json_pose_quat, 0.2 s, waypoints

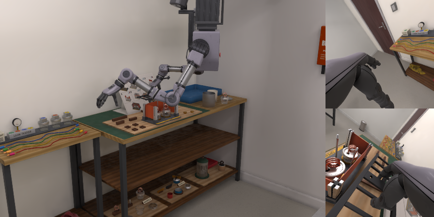R 443 -476 175, -1 -1 -100, 67 74 -1, 53, tips 14 12 124, 24 81 126, 5 81 126, -12 41 57, -27 39 52. L 578 428 327, 12 -3 -99, -83 -55 -8, 96, tips 15 12 123, 26 -105 124, 5 -106 125, -16 -106 122, -40 -102 103. Base. Camera -80 2403 897, 15 -95 -28, -99 -16 0
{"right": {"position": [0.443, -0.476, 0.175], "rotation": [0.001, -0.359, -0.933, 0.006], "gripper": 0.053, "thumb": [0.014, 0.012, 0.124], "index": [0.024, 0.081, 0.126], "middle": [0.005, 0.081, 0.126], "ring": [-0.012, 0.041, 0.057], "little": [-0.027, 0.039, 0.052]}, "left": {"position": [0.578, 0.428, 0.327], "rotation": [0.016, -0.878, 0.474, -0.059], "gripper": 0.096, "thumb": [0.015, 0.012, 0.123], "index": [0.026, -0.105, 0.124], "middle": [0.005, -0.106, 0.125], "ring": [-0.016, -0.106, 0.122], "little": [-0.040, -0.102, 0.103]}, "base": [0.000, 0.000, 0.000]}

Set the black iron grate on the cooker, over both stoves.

{"right": {"position": [0.428, -0.448, 0.222], "rotation": [-0.001, -0.342, -0.940, 0.000], "gripper": 0.038, "thumb": [0.017, 0.042, 0.118], "index": [0.023, 0.064, 0.123], "middle": [0.005, 0.066, 0.122], "ring": [-0.011, 0.041, 0.058], "little": [-0.027, 0.040, 0.051]}, "left": {"rotation": [0.017, -0.879, 0.474, -0.059]}}
